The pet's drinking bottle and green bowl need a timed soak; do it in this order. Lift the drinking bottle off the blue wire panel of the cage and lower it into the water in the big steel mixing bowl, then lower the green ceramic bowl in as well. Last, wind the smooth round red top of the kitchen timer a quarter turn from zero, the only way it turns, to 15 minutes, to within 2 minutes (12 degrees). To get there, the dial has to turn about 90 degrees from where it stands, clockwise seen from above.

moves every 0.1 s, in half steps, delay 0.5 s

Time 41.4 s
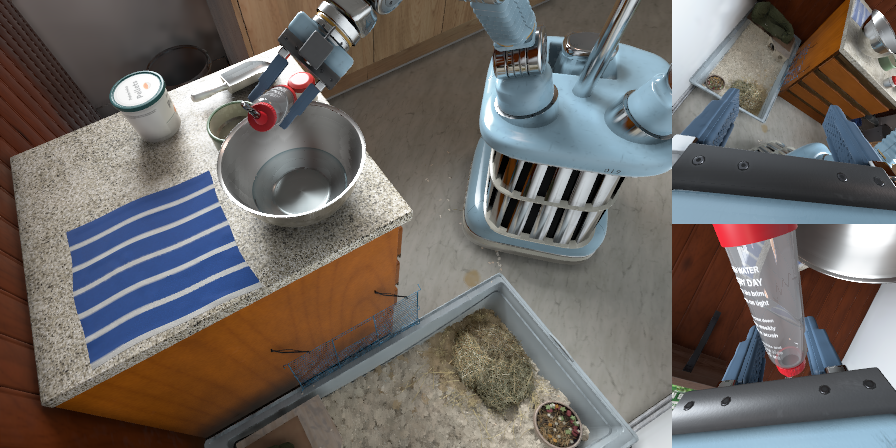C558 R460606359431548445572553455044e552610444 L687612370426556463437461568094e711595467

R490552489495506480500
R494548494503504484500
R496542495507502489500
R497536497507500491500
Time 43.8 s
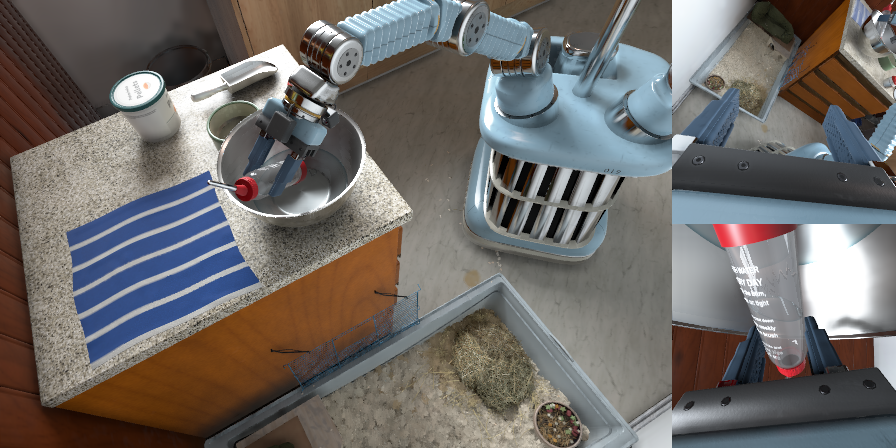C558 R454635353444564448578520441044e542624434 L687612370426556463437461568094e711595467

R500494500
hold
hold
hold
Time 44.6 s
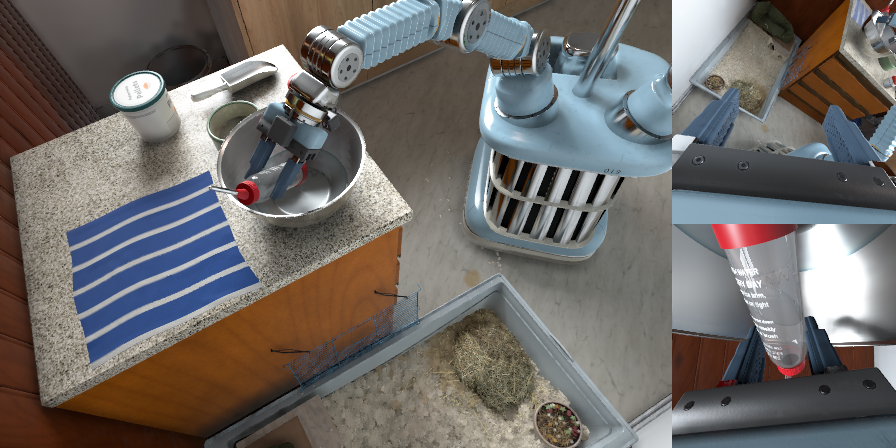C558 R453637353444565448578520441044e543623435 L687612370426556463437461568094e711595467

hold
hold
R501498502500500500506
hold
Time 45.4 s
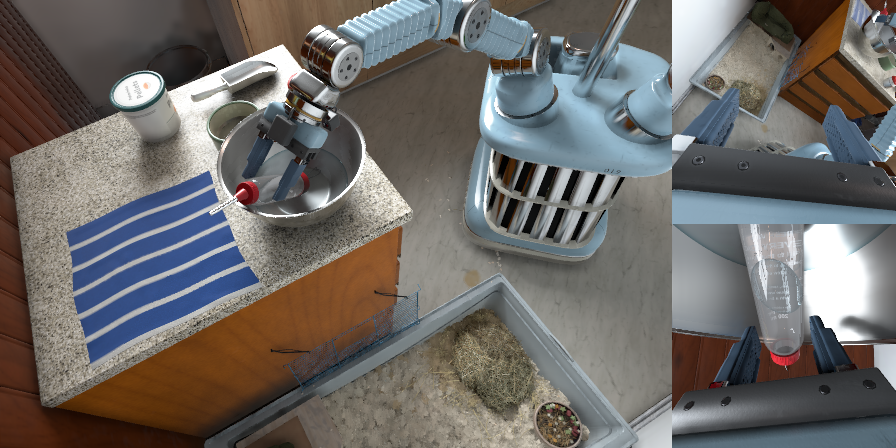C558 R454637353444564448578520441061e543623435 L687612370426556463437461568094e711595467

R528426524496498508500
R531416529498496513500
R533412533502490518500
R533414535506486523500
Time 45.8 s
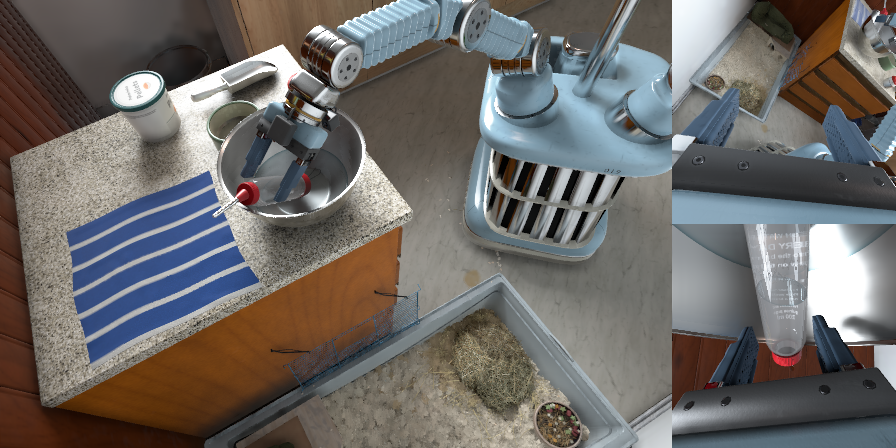C558 R454637353444564448578520441061e543623435 L687612370426556463437461568094e711595467

R531424529507484525500
R528436526506486523500
R522452520505490520500
R515464514503492514500
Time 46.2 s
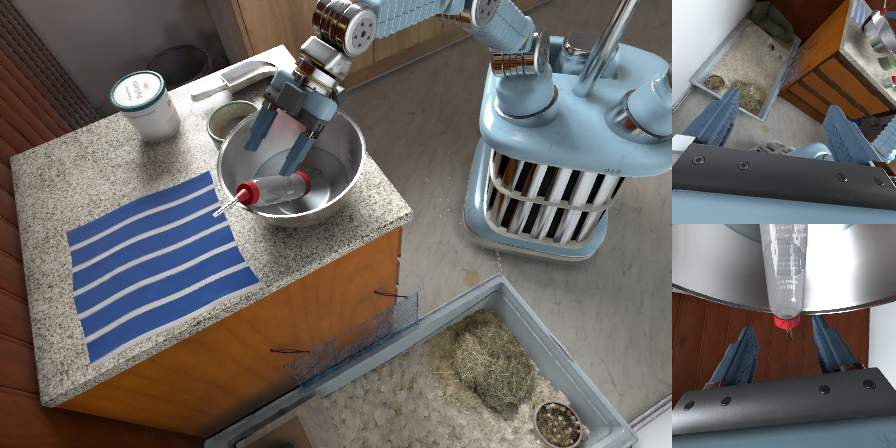C558 R459623357441560445578524443061e547616440 L687612370426556463437461568094e711595467

R509478507
hold
hold
R501496502
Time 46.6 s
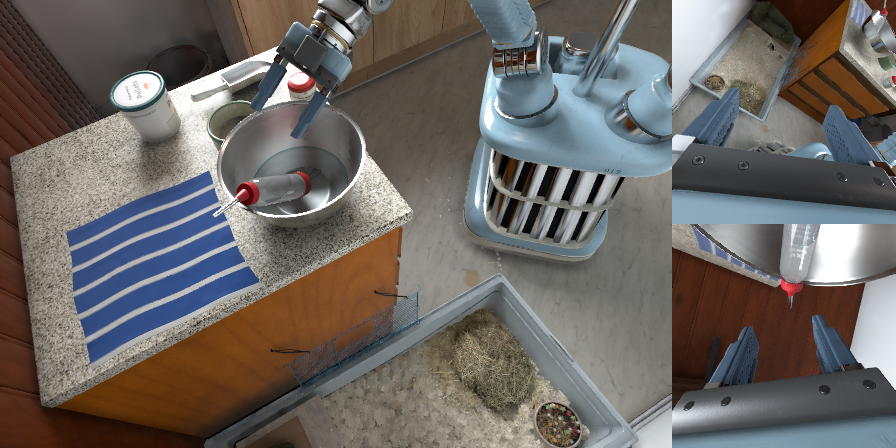C558 R464609363438552442578539452061e553607450 L687612370426556463437461568094e711595467

R495496504501502504500
R479492512503506509500
R455488524505510521500
R433480538509514533500
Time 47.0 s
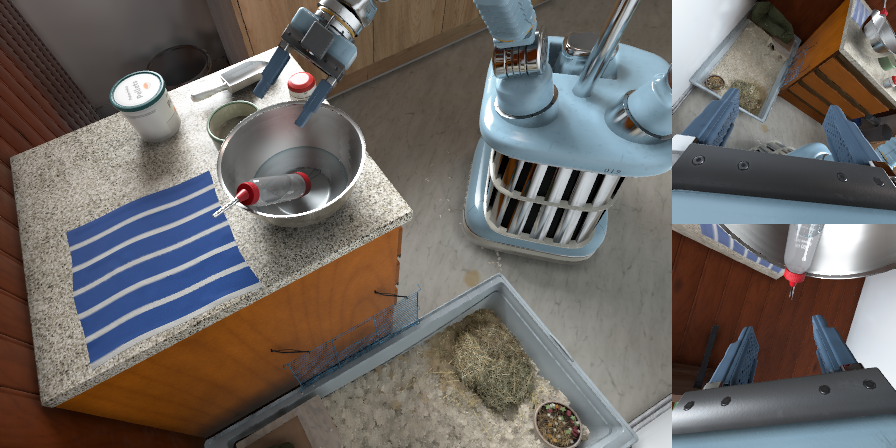C558 R466606364437550440578543454061e555605453 L687612370426556463437461568094e711595467

R415470549515516543500
R407458556520516552500
R405448561526516563500
R411436561534512573500
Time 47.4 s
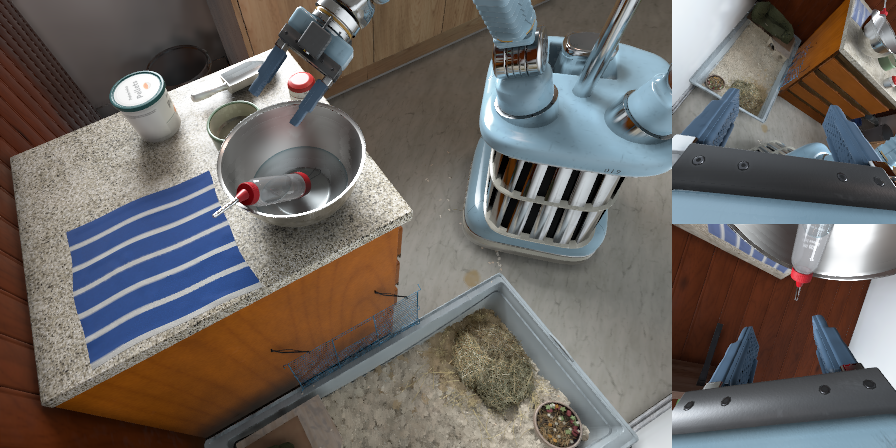C558 R461605366432547444573549453061e554605452 L687612370426556463437461568094e711595467

R427432551544504576500
R443438537554498576500
R459452521566490572500
R475474502576484566500
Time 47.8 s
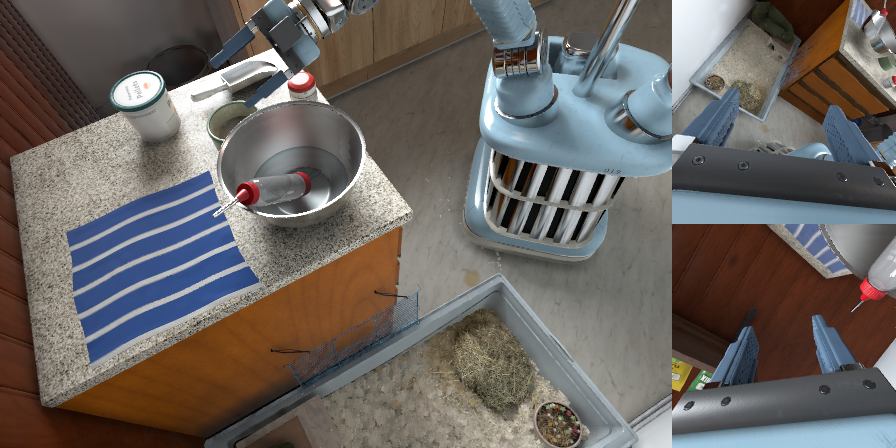C558 R446600375416530455551573454061e553606451 L687612370426556463437461568094e711595467

R485506495585478555500e487514488
R491542493594476543500e490514484
R492582503600476526500
R494606525600480513500
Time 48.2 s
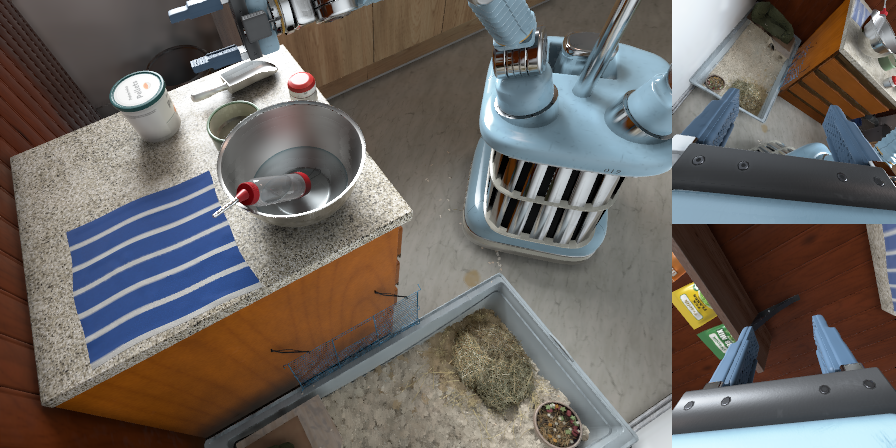C558 R431587384409495459499599489061e551609448 L687612370426556463437461568094e711595467

R495624553599486499500
R496626578594492490500
R501618599587498482500
R504602615579504478500
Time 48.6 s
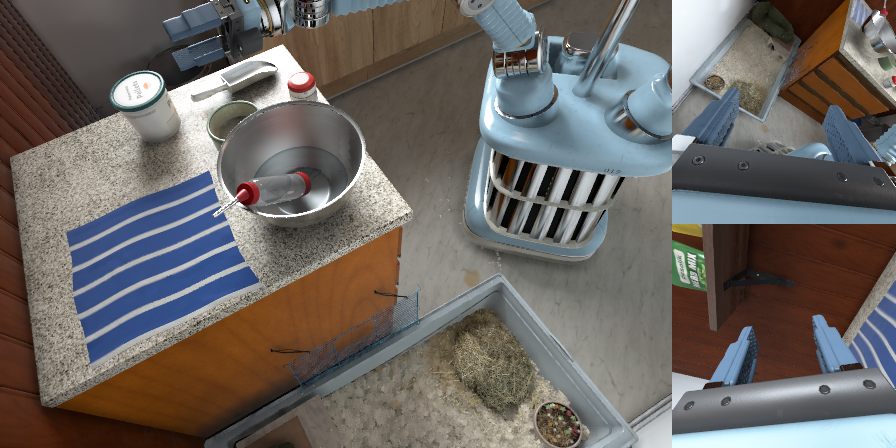C558 R428592383418495444469587539061e549611447 L687612370426556463437461568094e711595467

R511580615567510479500
R513560608557512480500e496506495
R515540590545512482500
R512524570531510487500
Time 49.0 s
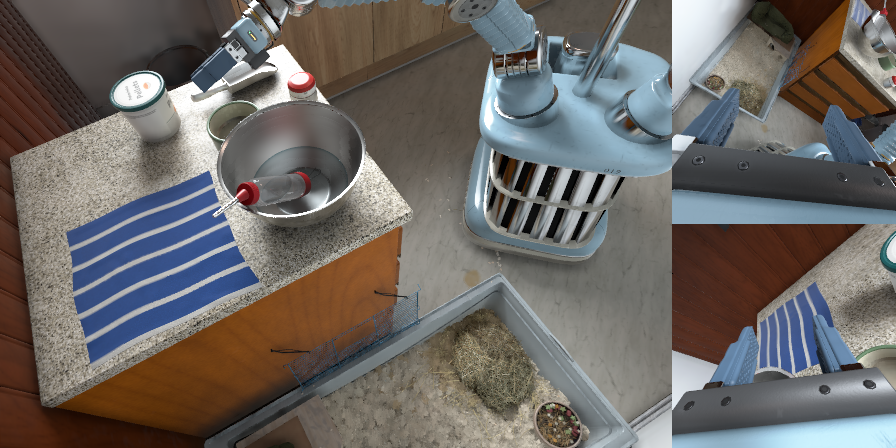C558 R427617395423535446464545581061e548612445 L687612370426556463437461568094e711595467

R510510539516506492500
R506502517507502495500
hold
hold
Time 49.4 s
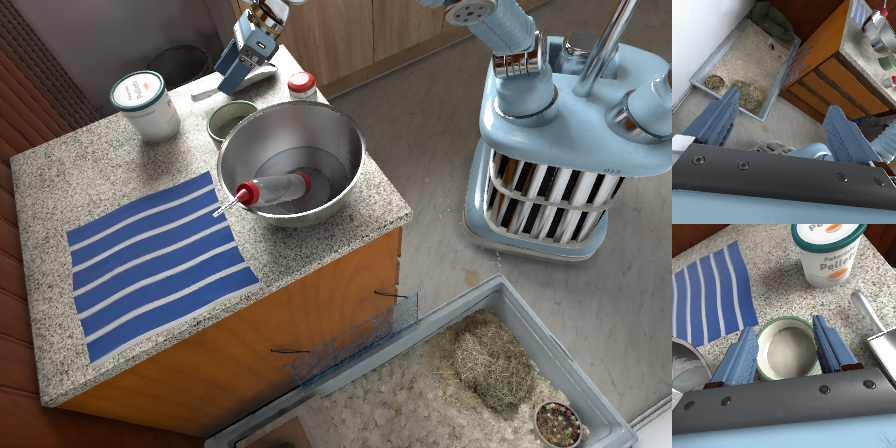C558 R429634419429567476474507596061e548614443 L687612370426556463437461568094e711595467

hold
hold
R495518498500500500479
R485542495
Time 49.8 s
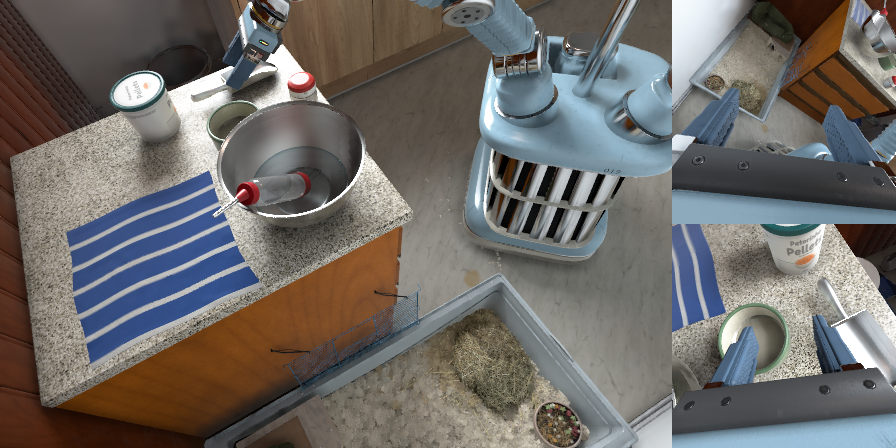C558 R430636425431571484477500597061e547614443 L687612370426556463437461568094e711595467

R477566489
R474574488
R475572490
R478560493
R482544496
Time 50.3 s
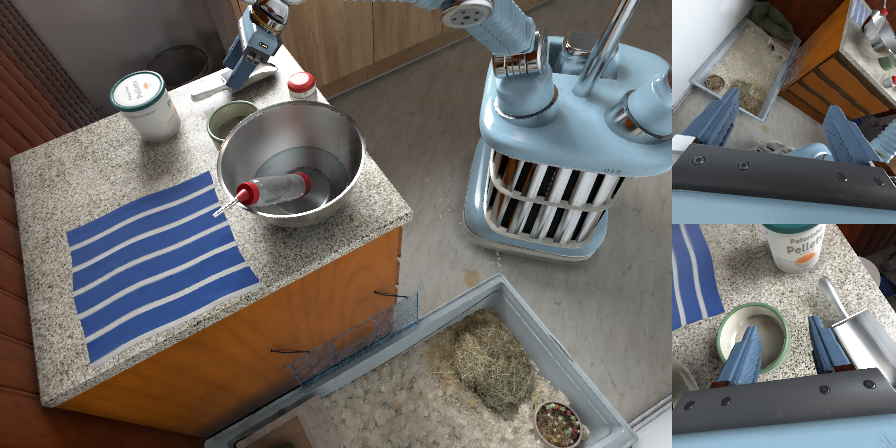C558 R428641424432571484477500597040e546616442 L687612370426556463437461568094e711595467

R486532496
R491516499
hold
hold
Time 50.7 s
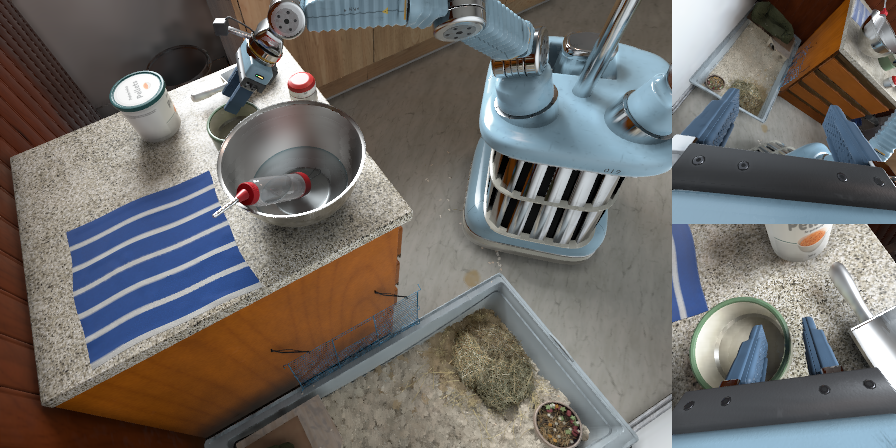C558 R424654422432571484477500597040e544619439 L687612370426556463437461568094e711595467

R503496501
R503496501498500501460
hold
hold
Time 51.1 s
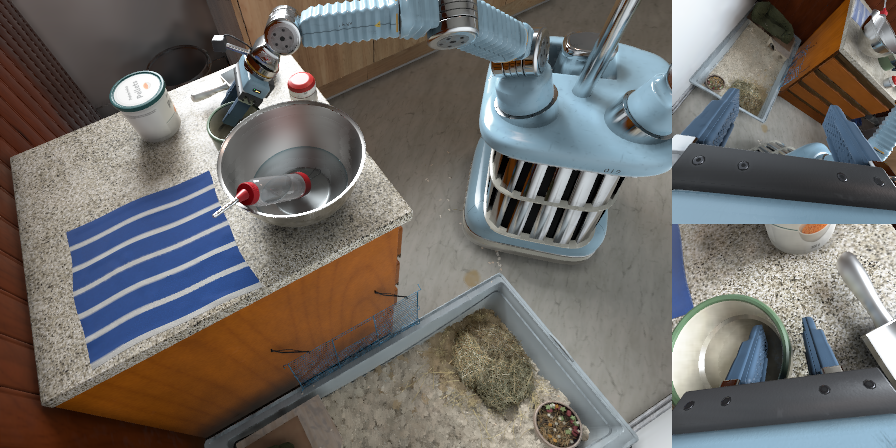C558 R421660421432571484477500597040e541623438 L687612370426556463437461568094e711595467

hold
hold
R501498504500500500500
hold
hold
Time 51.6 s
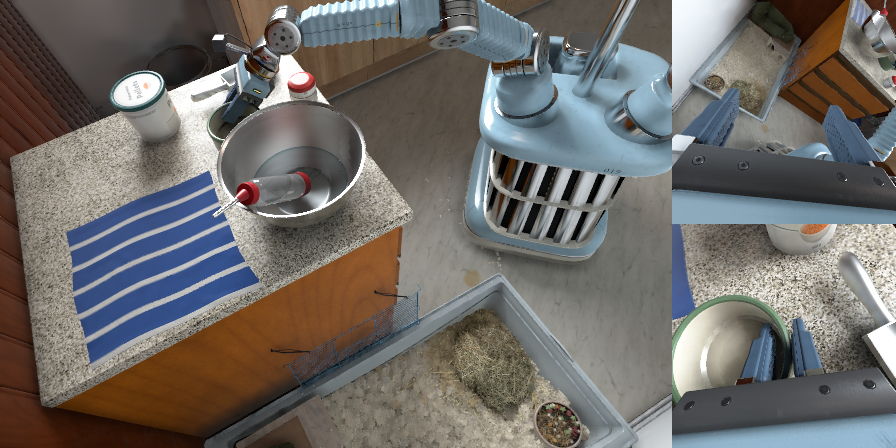C558 R421660421431571483477500597018e541623438 L687612370426556463437461568094e711595467

R504470505499500503500
R510438509498500505500
R515400512497500510500
R519380512495500510500
R521372512496500512500
R524372507498498513500
R529386486507492514500
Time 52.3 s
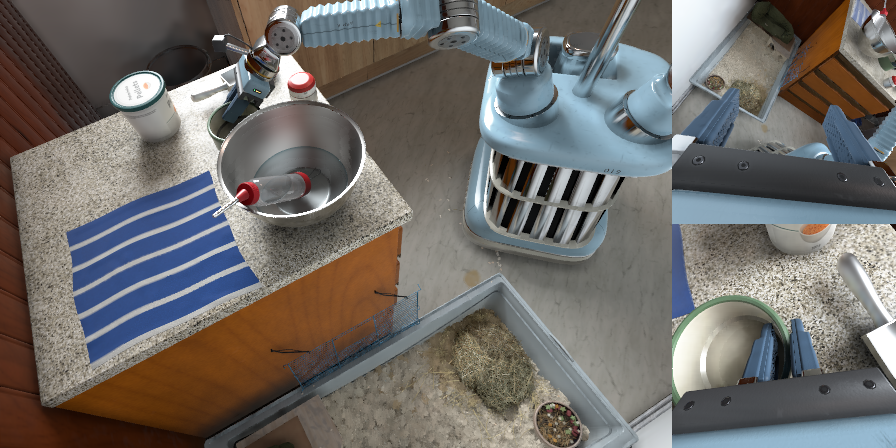C558 R421659421431571484477499597018e541623438 L687612370426556463437461568094e711595467

R534404465517486517500
R536430445523480517500
R537450436528478518500
R536464432529478515500e530504458
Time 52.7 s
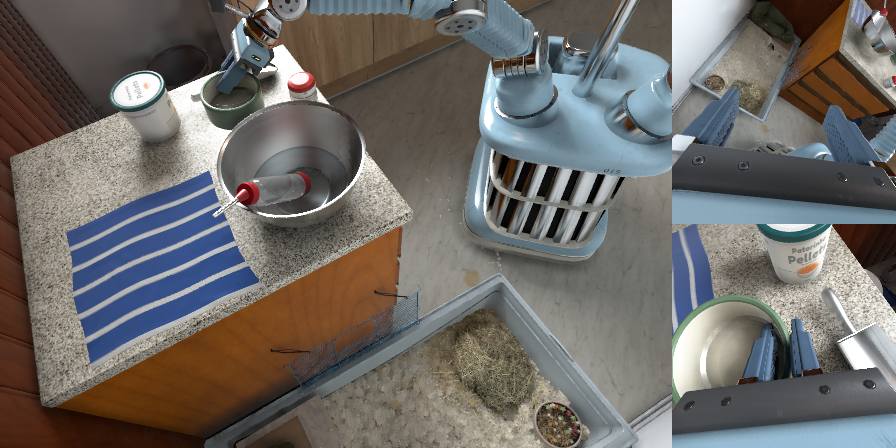C558 R424638423427566483476499597018e545617441 L687612370426556463437461568094e711595467

R535470430529478515500e528508454
R536470432529480515500e527508463
R533474437529480515500e525508468
R531478444531482515500e522514465
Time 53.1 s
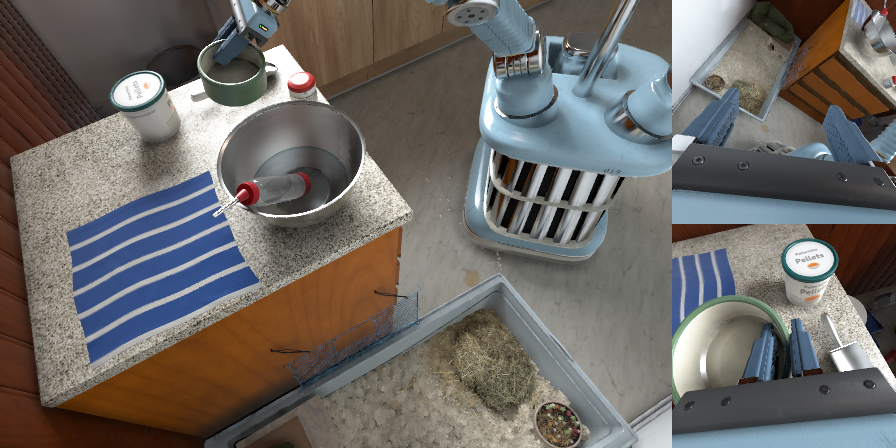C558 R430620417421559483469485594018e550613441 L687612370426556463437461568094e711595467

R526486453532486514500e519516464
R522492460534488513500e518520460
R521494463536490513500
R521496463537490515500
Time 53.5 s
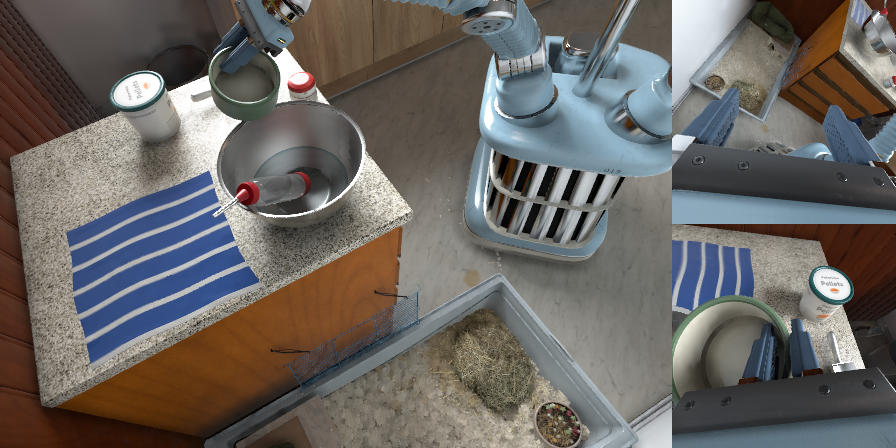C558 R437614404418554483458462582018e556614433 L687612370426556463437461568094e711595467

R520498466535492515500
R520496467534492513500e517528464
R520498467536492511500
R516508467536490513500
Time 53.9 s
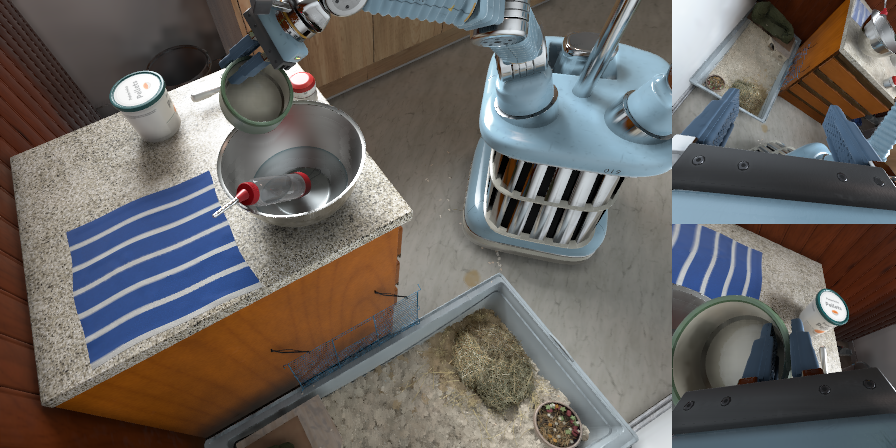C558 R442612393414550486455440566018e560617426 L687612370426556463437461568094e711595467

R511520471534490513500
R504540482529492511500e530534460
R499552490524494508500e527538461
R496554495520496508500
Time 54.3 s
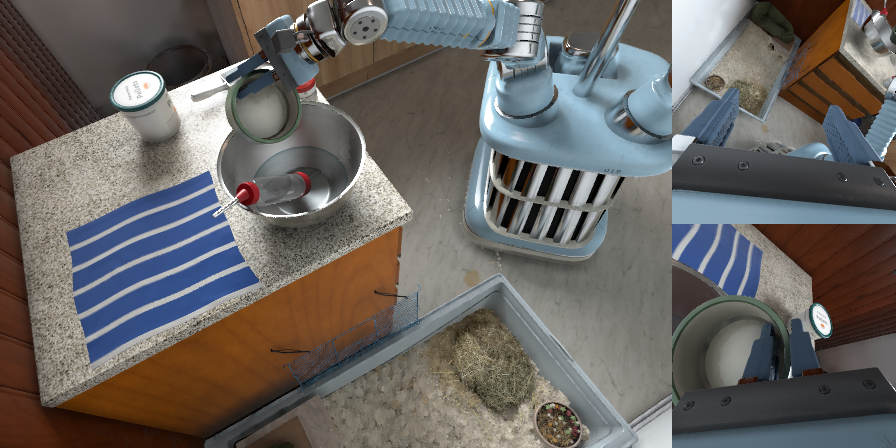C558 R445612386410544493458421545018e564621418 L687612370426556463437461568094e711595467

R496546495515496505500
R501536496509498501500
R505530496
R509526497497500497500
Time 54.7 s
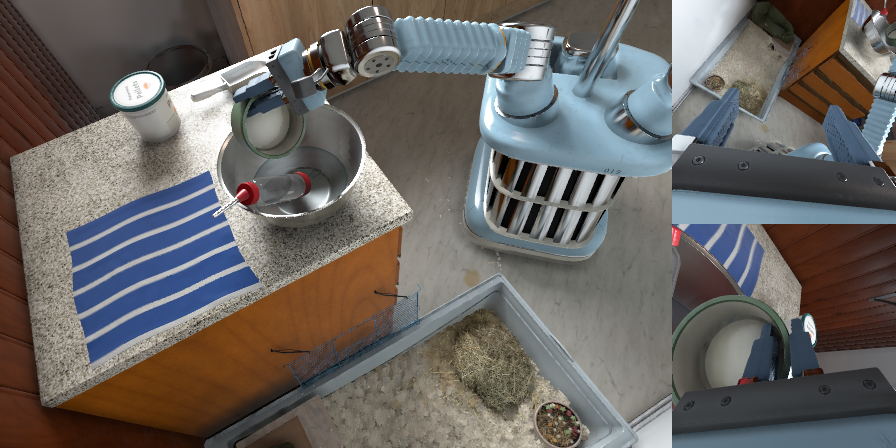C558 R447619379407536497464409520018e570629409 L687612370426556463437461568094e711595468

R508524497494500496500
R506512498
hold
hold
